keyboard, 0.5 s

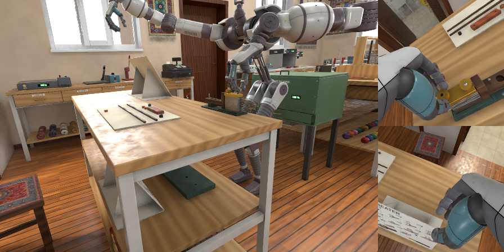R -462 -265 1609, 55 84 4, -73 50 -46, 30, tips 21 33 153, 30 83 154, 6 83 154. L 197 102 860, 0 100 -1, 85 0 53, 17, tips 22 -39 153, 34 -78 154, 9 -75 154. Camera 1034, -1 29 96, 100 4 0

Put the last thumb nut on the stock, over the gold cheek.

R> x1 L> a1 f5 x15 thumb 1 -3 -1 middle 0 1 -1
